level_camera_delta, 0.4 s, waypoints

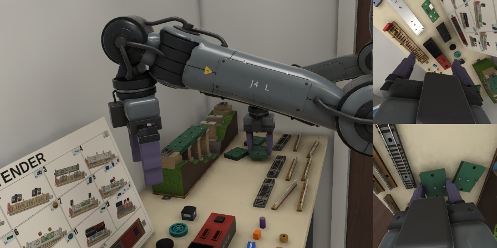R 203 488 1148, 0 100 0, -93 0 37, 53. L -91 252 570, 0 100 0, -31 0 95, 94. Base. Camera 516, -3 31 95, 100 9 0

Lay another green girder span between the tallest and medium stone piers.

R400390534500504499491 L500500500
